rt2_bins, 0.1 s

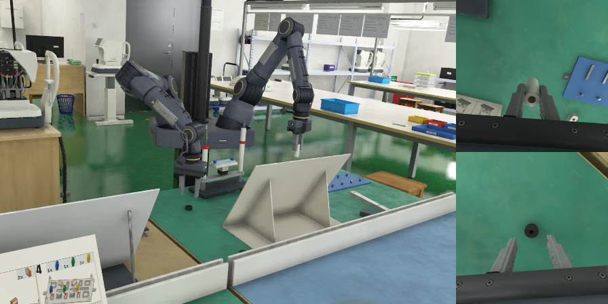R 519 -158 820, 0 0 -100, -53 -85 0, 46. L 364 335 946, 0 0 -100, -47 88 0, 21. Base. Camera 1974 -493 1389, -92 30 -26, 29 95 7

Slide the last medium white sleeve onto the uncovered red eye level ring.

0 128 128 128 128 128 128 148 128 110 136 128 128 128 255 128 128 128
